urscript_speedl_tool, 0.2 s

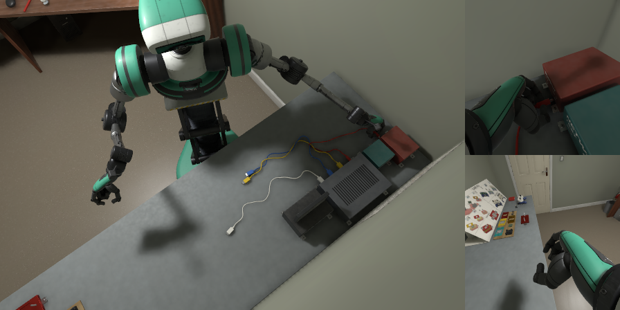R -549 1223 309, 11 76 -64, -99 1 -16, 14, tips 18 27 106, 17 68 108, 6 43 74, -10 40 66, -21 39 60. L 604 1449 687, 25 90 -36, -81 -1 -59, 2, tips 18 -33 107, 19 -56 108, 6 -45 63, -10 -43 56, -22 -41 52. Base. Camera 1465, -5 92 38, 100 6 0

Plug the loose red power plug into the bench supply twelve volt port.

speedl(in_tool([0.000, 0.000, 0.000, 0.00, 0.00, 0.00]), a=5) # right
rq_move(218) # right
set_thumb([0.000, 0.000, 0.000]) # right
set_index([0.000, 0.000, 0.000]) # right
set_middle([0.000, 0.000, 0.000]) # right
set_ring([0.000, 0.000, 0.000]) # right
set_little([0.000, 0.000, 0.000]) # right
speedl(in_tool([0.015, 0.002, 0.009, 0.00, 0.00, 0.00]), a=5) # left
rq_move(255) # left
set_thumb([0.000, 0.000, 0.000]) # left
set_index([0.000, 0.000, 0.000]) # left
set_middle([0.000, 0.000, 0.000]) # left
set_ring([0.000, 0.000, 0.000]) # left
set_little([0.000, 0.000, 0.000]) # left
set_base([0.000, 0.000, 0.00])
